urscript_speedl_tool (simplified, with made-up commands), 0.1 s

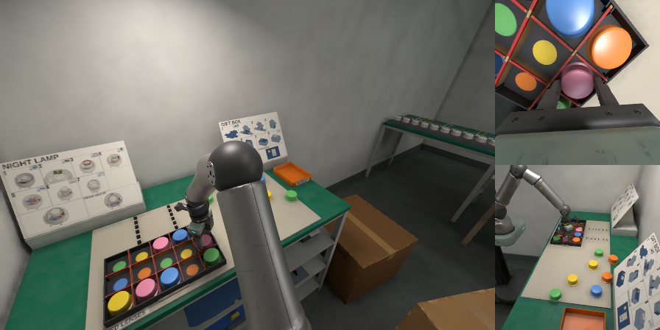R -173 660 526, 0 100 0, 24 0 97, 58. Base. Camera 709, 0 52 86, 100 0 0

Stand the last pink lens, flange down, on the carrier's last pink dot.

speedl(in_tool([0.002, 0.000, -0.003, 0.00, 0.00, 0.00]), a=5)
rq_move(97)
set_base([0.000, 0.000, 0.00])
